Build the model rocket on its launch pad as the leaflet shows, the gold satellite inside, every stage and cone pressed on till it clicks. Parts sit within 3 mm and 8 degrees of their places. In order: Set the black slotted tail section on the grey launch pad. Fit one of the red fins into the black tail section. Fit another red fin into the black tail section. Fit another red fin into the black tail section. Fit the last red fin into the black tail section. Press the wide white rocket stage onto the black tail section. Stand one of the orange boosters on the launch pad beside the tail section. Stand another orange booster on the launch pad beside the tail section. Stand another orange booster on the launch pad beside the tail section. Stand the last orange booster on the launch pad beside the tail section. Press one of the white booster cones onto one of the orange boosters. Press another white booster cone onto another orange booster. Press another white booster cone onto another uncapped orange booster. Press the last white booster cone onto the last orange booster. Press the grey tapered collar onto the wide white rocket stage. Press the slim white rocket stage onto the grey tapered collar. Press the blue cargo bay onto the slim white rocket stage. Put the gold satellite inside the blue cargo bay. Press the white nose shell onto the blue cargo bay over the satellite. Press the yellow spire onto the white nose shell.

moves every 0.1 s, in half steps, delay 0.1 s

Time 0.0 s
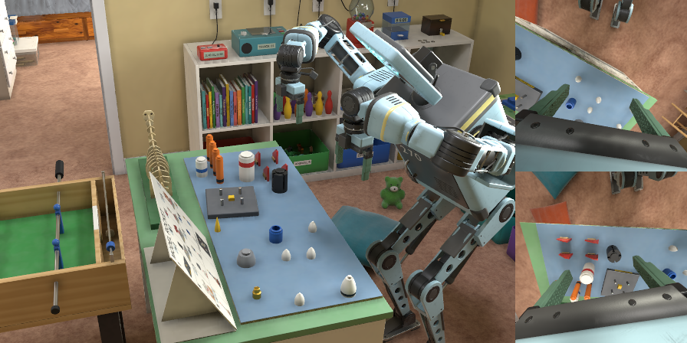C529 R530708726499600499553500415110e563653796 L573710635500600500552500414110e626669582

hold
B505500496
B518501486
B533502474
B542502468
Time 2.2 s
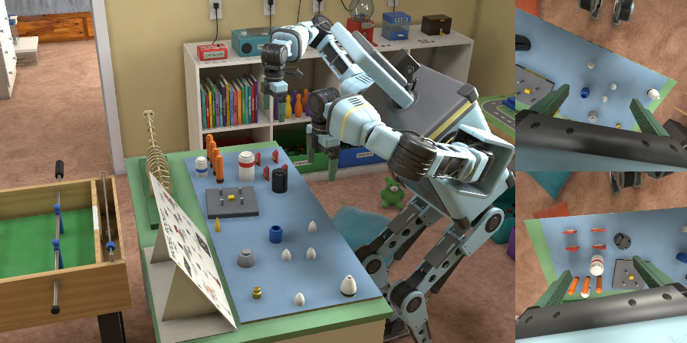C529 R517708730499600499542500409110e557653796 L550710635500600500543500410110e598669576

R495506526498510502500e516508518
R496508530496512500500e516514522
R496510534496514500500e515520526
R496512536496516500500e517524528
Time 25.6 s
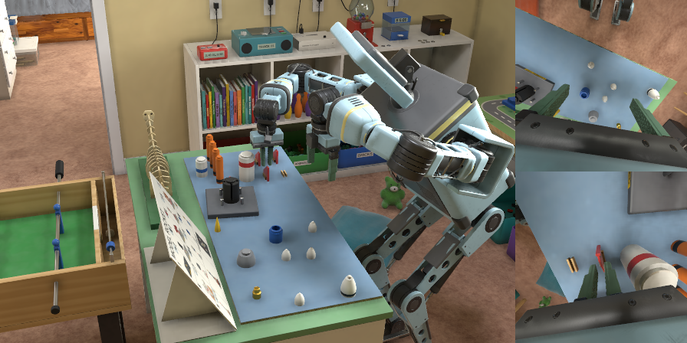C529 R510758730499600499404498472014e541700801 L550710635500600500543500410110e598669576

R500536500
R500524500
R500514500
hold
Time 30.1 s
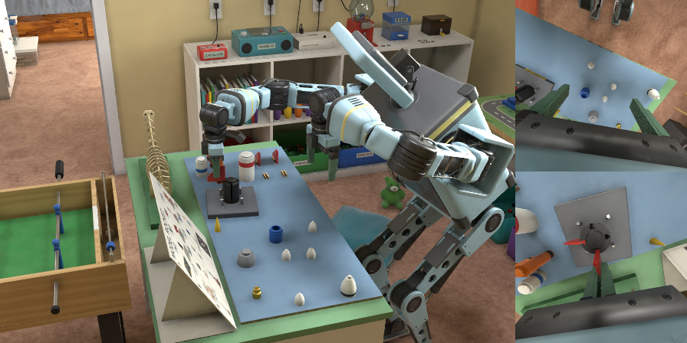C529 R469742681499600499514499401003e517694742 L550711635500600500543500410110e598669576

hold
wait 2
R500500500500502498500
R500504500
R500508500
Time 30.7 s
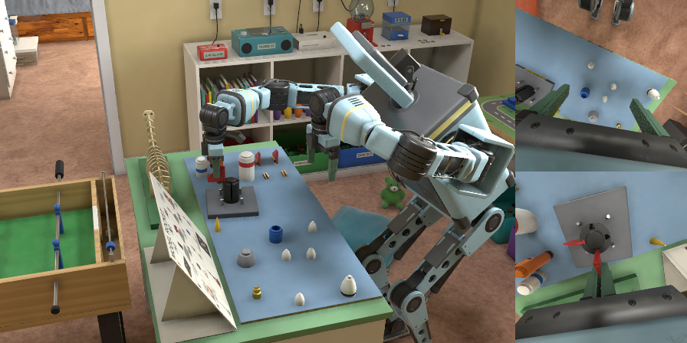C529 R469742681500600499514499401003e517694742 L550710635500600500543500410110e598669576

R500508500
hold
R500500500
hold
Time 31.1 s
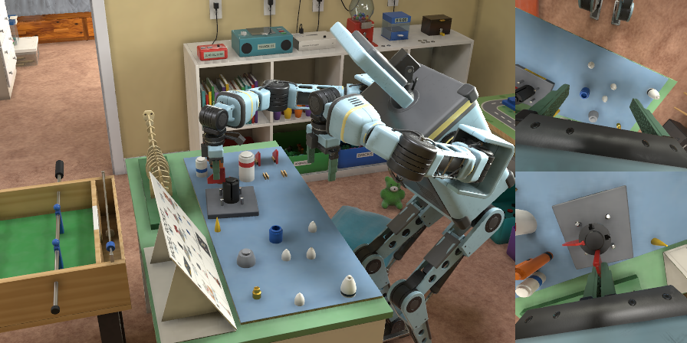C529 R469744681500600499513499401003e517694742 L550710635500600500543500410110e598669576

R500502500
R500518500
R500536500
R500548500
R500548500500498502500e498516502
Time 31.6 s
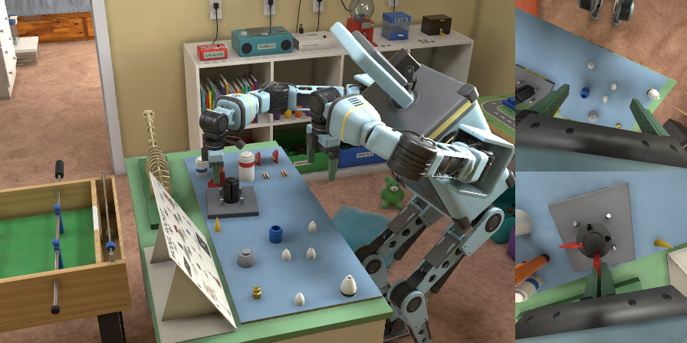C529 R469749681500600499513499401003e517696742 L550710635500600500543500410110e598669576

R500542502
R500532502
R500518502
R500506500
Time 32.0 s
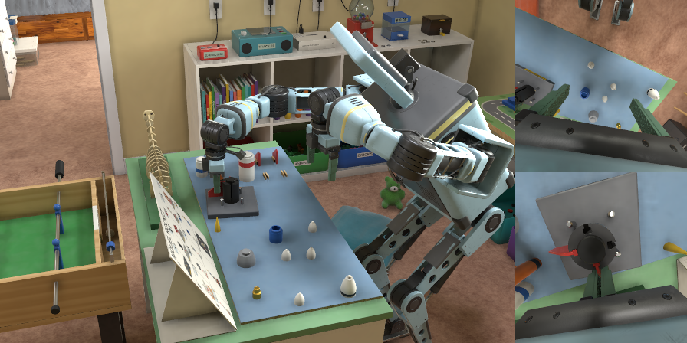C529 R469757681499600499514499401003e517700743 L550710635500600500543500410110e598669576

hold
hold
R500502500500500500519
hold
hold
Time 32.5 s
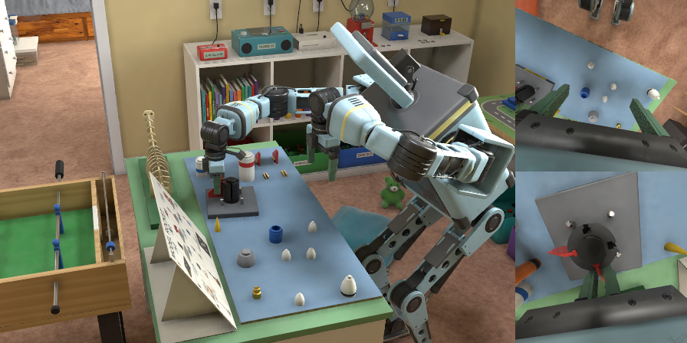C529 R469757681499600499514499401020e517700743 L550711635500600500543500410110e598669576

hold
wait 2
R500478500
R500452500
R500432500
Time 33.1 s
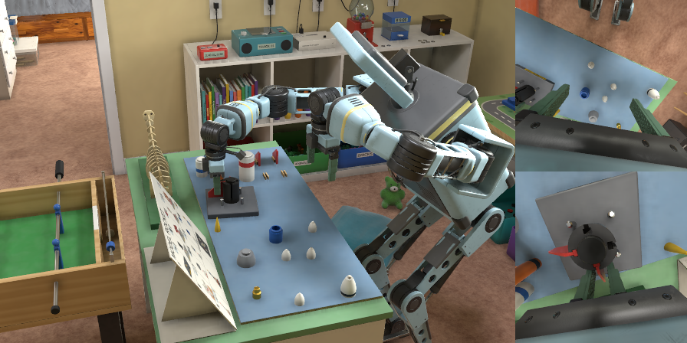C529 R469756681499600499514499401022e517700743 L550711635500600500543500410110e598669576

R504426504500502498500
R522438537500518498500e503466543
R544456572500536500500e509472592
R554472589500544500500
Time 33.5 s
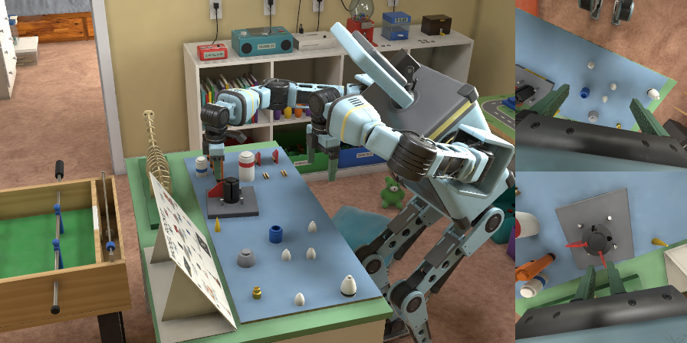C529 R471741684500600499509499400022e517693747 L550711634500600500543500410110e598669576

R554480587500544500500
R554488585500544498500
R554488585500544498500
R554490587500544498500
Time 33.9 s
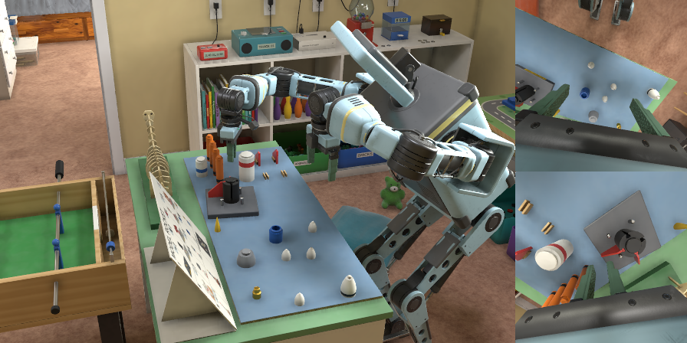C529 R482736704499600499476498403022e522691770 L550711635500600500543500410110e598668576

R554490587500544498500
R554494585500544498500
R554500585502544498500
R554508585502544498500
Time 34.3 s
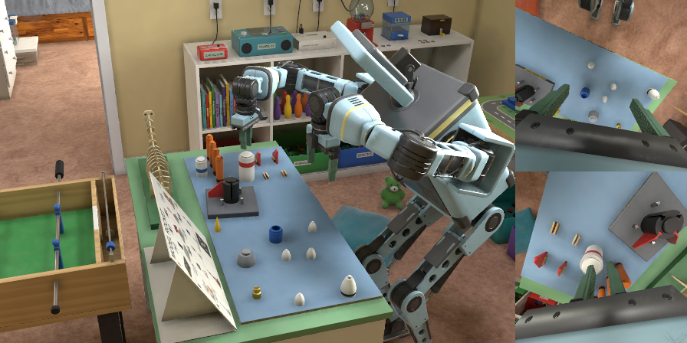C529 R494734723499600499446498416022e532693790 L550710635500600500543500410110e598668576

R552516587500544500500
R552526585500542500500
R553534583500542498500
R551538583500542498500
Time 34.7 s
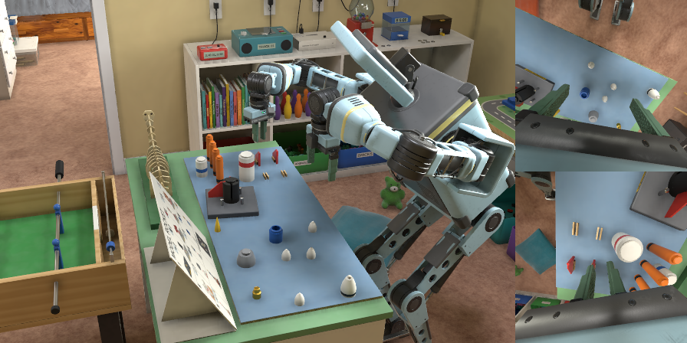C529 R505737742498600500421498439022e547696806 L550710635500600500543500410110e598668576

R549542580500540498500e586520552
R542546567500534500500e578522541 Le498506502
R534546552500526500500e563516532
R521536531500516500500e540506519
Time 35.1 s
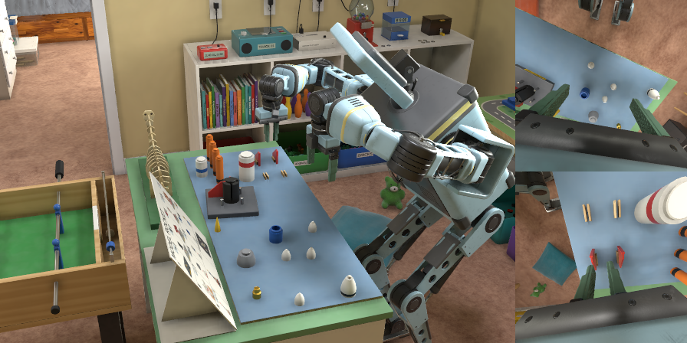C529 R515747759499600500406499465022e565700818 L550711635500600500543500410110e598669576

R510528515e519502508
R504516504502502500500e505500505
Re500500502
hold
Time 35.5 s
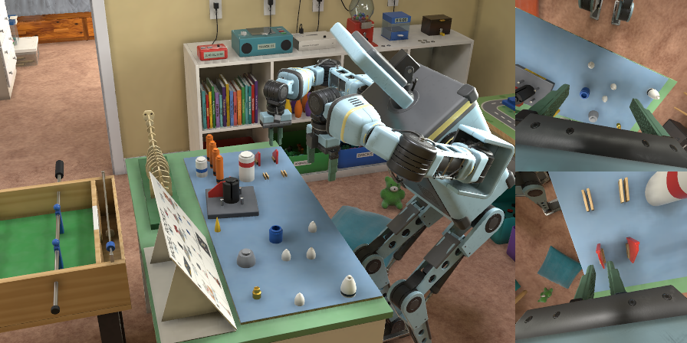C529 R518753763499600500404499472022e571701820 L550710635500600500543500410110e598669576

hold
hold
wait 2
R500516500
R500534502
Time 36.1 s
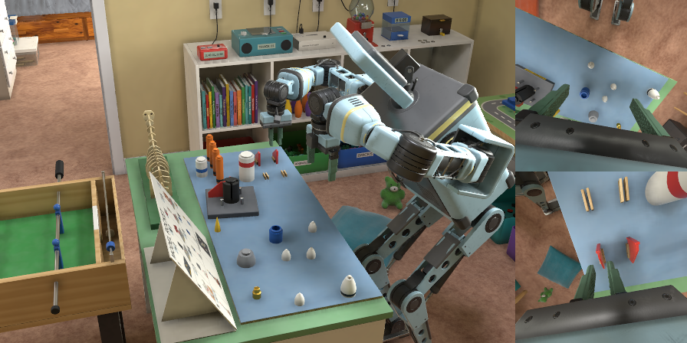C529 R518753763498600500404499472022e571701820 L550710635500600500543500410110e598669576

R500546502
R500546500
R500538500
R500524500498500500500
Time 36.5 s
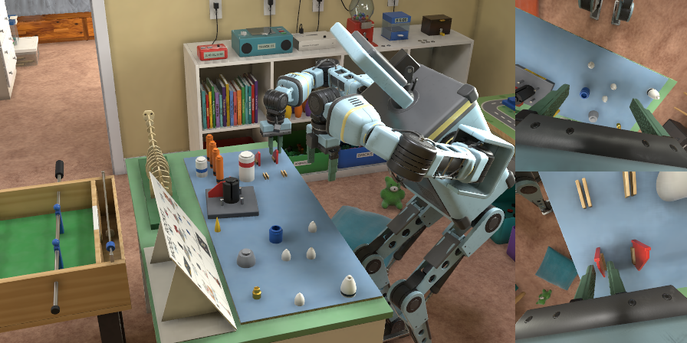C529 R518763763499600500404499472022e571701820 L550710635500600500543500410110e598669576

R500514500
hold
R500502500
R500500500500500500478
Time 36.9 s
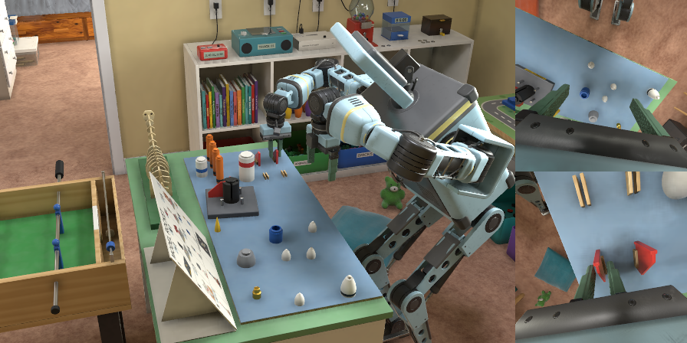C529 R518765763499600499404499472022e571701820 L550710635500600500543500410110e598669576

hold
hold
hold
hold
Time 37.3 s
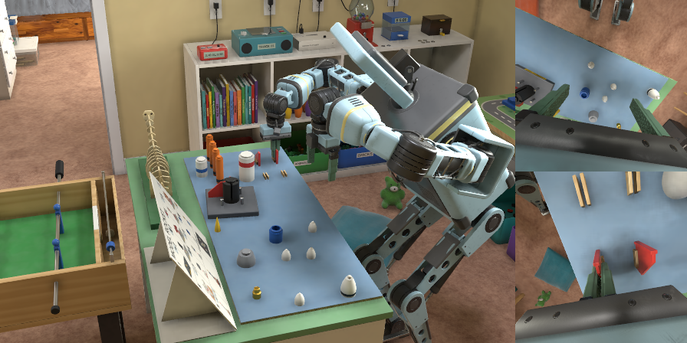C529 R518765763499600499404499472003e571701820 L550710635500600500543500410110e598669576

hold
R500476500
R498448496500496500500
R489430473500474500500
R478424445500450500500
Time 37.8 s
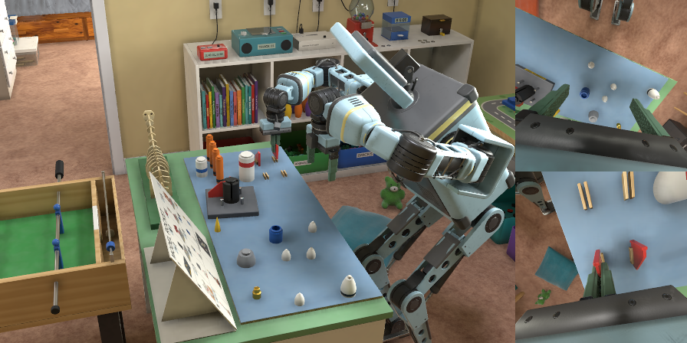C529 R518758763499600499405499469003e571701820 L550710635500600500543500410110e598669576

R468426428500434498500
R465432419500424498500
R464440415500420500500e412480445
R464444413498418500500e419472438 Le502496500
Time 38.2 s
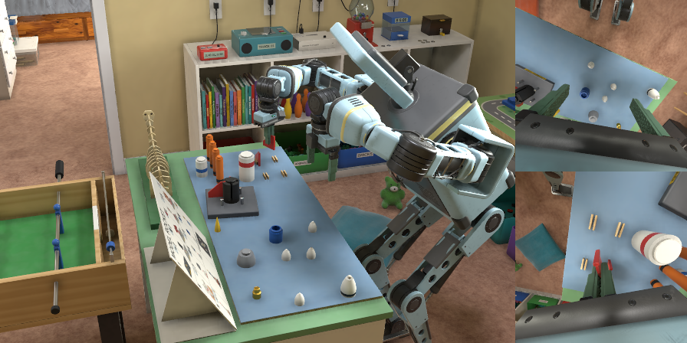C529 R511742746500600500434499425003e556699813 L550711635500600500543500410110e598669576

R462454409498416500500
R463466407500412500500
R461480405500410500500
R461490405498410502500
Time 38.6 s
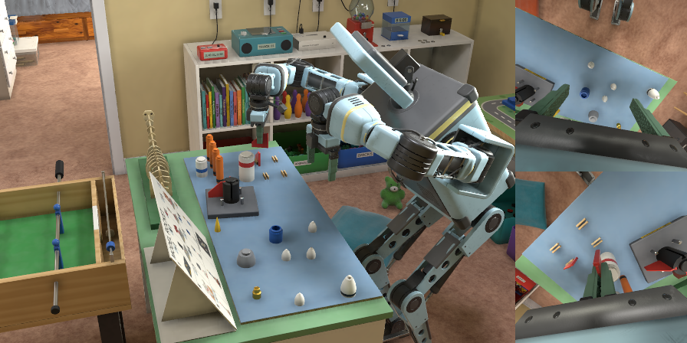C529 R504733726500600500493500400003e538693797 L550710635500600500543500410110e598668577

R461496405498410502500e445486417
R463498407500410502500e454486416
R461498407500410502500e458490410
R461500405498410500500e464494409
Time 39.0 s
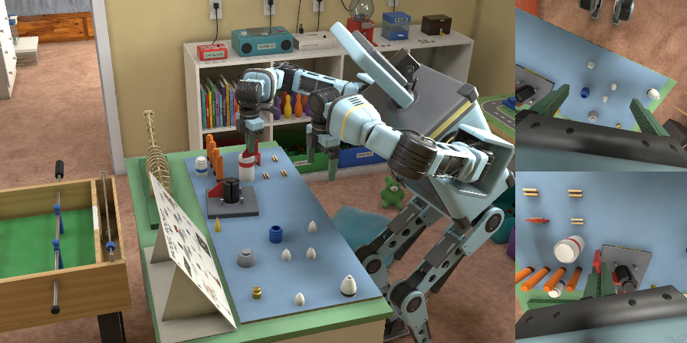C529 R495732705500600500558500418003e526690778 L550711635500600500543500410110e598668577

R461500405498410500500e469498404
R461500405498410502500e477498405
R461502403498408502500e482500397
R459506403500406502500e489502390
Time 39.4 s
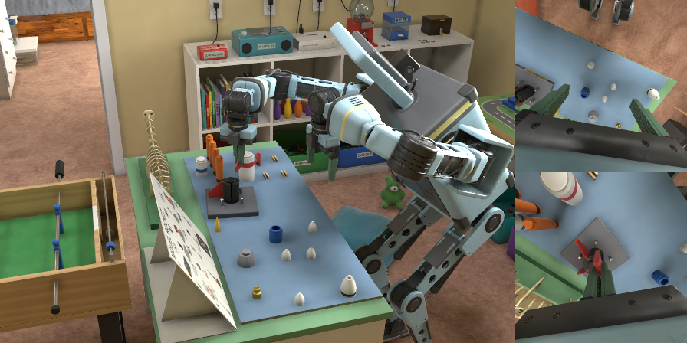C529 R487732684500600499596499473003e519689757 L550710635500600500543500410110e598668577

R470520428500428502500e495504419
R486528468498468502500e498510468
R496532498
R500532504
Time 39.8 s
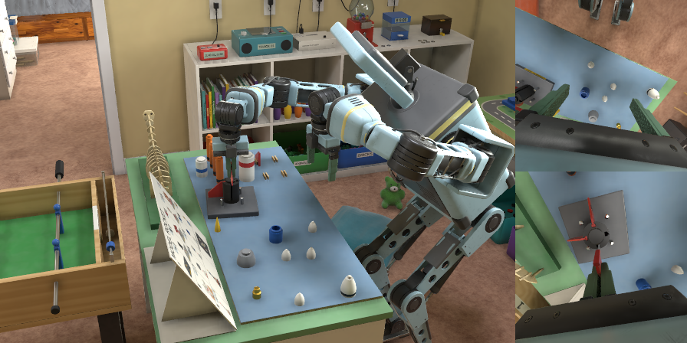C529 R482736671500600499599500514003e518690740 L550710635500600500543500410110e598668576

R500520500500500500500
R500508500
hold
hold
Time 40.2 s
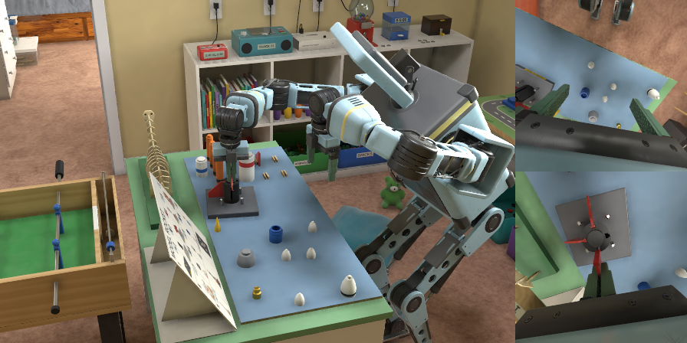C529 R482740671500600499599500514003e517693741 L550710635500600500543500410110e598668576

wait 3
R500506500
R500512502500502500500
R500510502
R500506500
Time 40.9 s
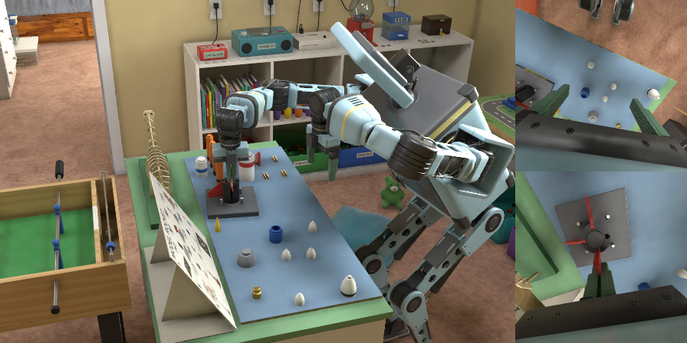C529 R482741671500600499599500514003e517694741 L550710635500600500543500410110e598668576

hold
hold
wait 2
R500500500500502500500
R500504500
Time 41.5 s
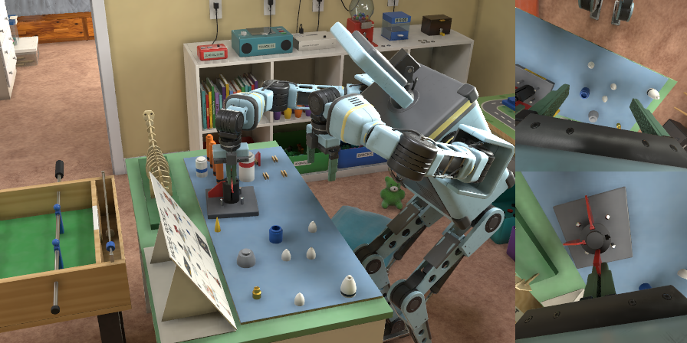C529 R482742672500600499599500513003e517694741 L550710635500600500543500410110e598668576

R500508500
hold
hold
hold
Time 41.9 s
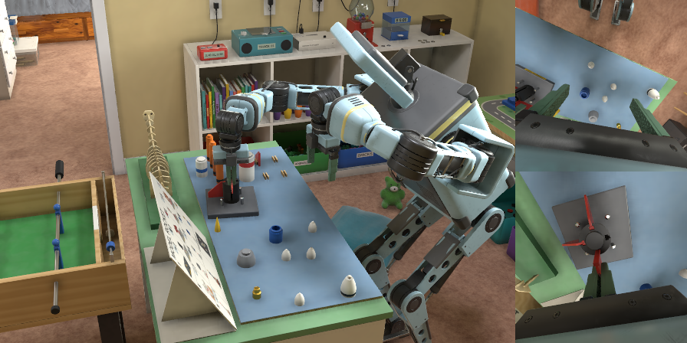C529 R482743671500600499599500513003e517695741 L550711635500600500543500410110e598668576

R500520500
R500540500
R500550502
R500548502
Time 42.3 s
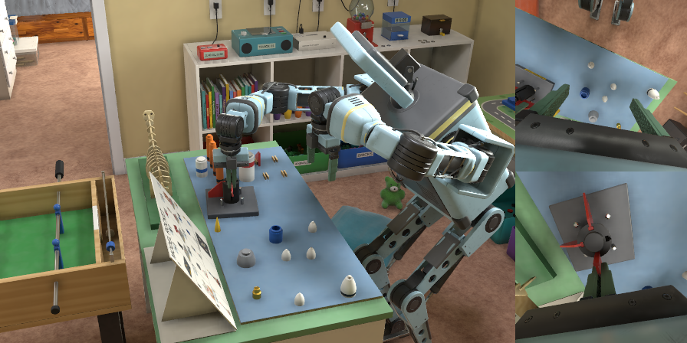C529 R482747671500600499599500513003e517697741 L550710635500600500543500410110e598668576

R500542502
R500532500502498500500e502508500
R500518500
R500506502
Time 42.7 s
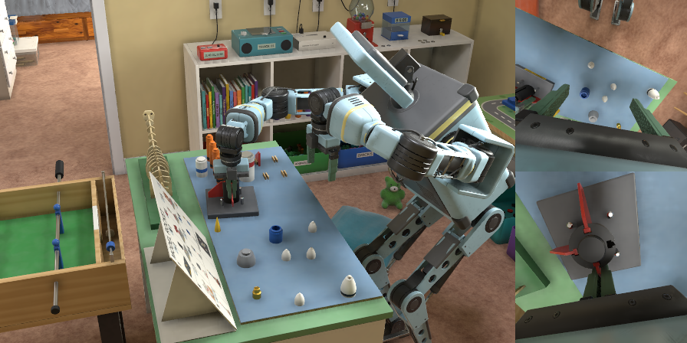C529 R482756671500600499599500513003e517701741 L550710635500600500543500410110e598668576

hold
hold
R500502502500500500519
hold
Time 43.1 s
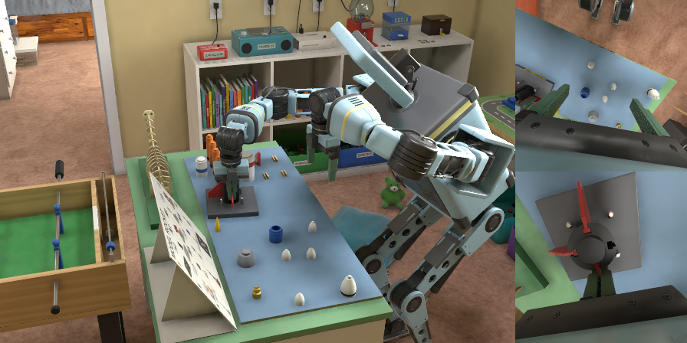C529 R482757671500600499599500513003e517701741 L550711635500600500543500410110e598668576

hold
hold
hold
hold
R500476498
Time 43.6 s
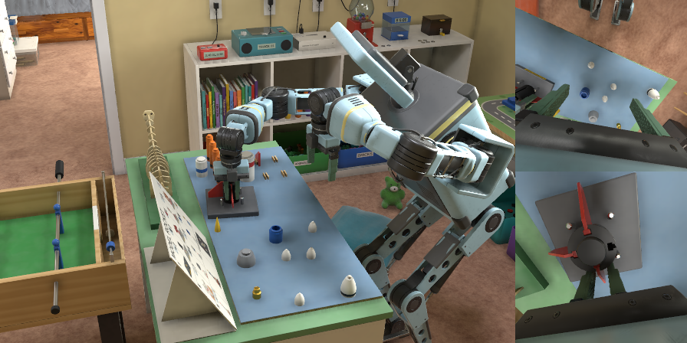C529 R482757672500600499599500513022e517701741 L550710635500600500543500410110e598668576

R500450498
R500428500
R501422506500508500500
R509436541500542500500e503466543
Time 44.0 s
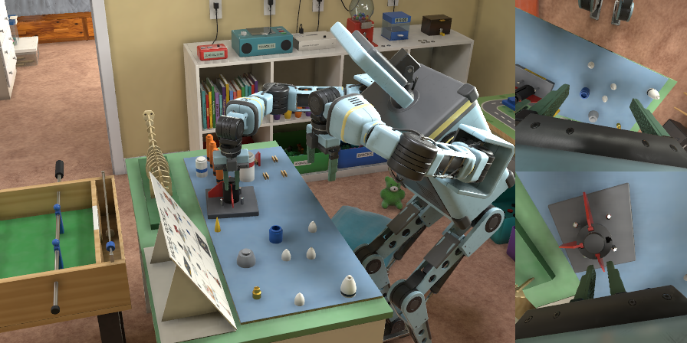C529 R482745672500600499599500513022e517697741 L550710635500600500543500410110e598668576

R519458579500578500500e506476583
R521474595500592500500e513488598
R521484593500592500500e517494593
R521488591500590498500e520496585
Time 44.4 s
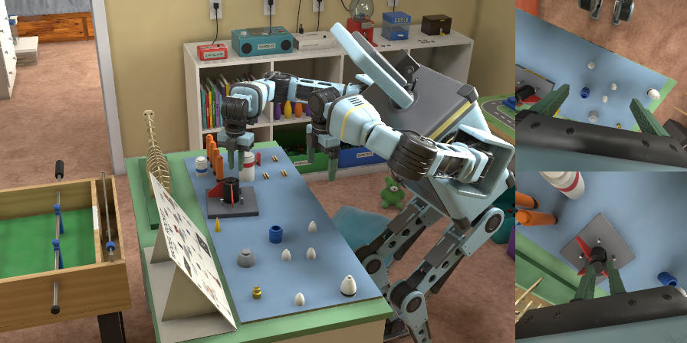C529 R486736688499600499591500458022e519692756 L550710635500600500543500410110e598668576

R522492591502590498500e525500581
R521490591502590498500e531500582
R522488589500590500500e537500583
R522490589500590500500e539502579
